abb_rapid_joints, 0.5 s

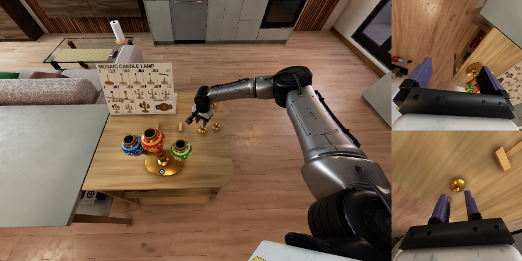R joints 83 53 -112 83 92 -62 102, 544 -384 108, -2 5 -100, 95 31 0, 33. L joints 116 64 -96 119 108 -99 124, 420 310 445, 0 0 -100, 93 -36 0, 94. Torso joints 396. Base. Camera 212 -46 752, 40 -36 -84, -66 -75 0
T_ROB_R: MoveAbsJ [82.9,53.0,-111.7,83.3,92.0,-62.0,102.1], vmax, fine, tool0;
T_ROB_R: g_MoveTo 33.3;
T_ROB_L: MoveAbsJ [115.8,63.9,-96.3,118.6,108.1,-99.3,124.3], vmax, fine, tool0;
T_ROB_L: g_MoveTo 94.0;
Set_torso [396.1];
Set_base [0.0,0.0,0.0];

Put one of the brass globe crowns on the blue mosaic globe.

T_ROB_R: MoveAbsJ [82.2,52.7,-113.7,81.6,89.3,-59.8,100.7], vmax, fine, tool0;
T_ROB_L: MoveAbsJ [115.6,64.0,-96.4,118.8,107.9,-99.1,124.4], vmax, fine, tool0;
Set_torso [398.4];
Set_base [0.1,0.1,0.0];
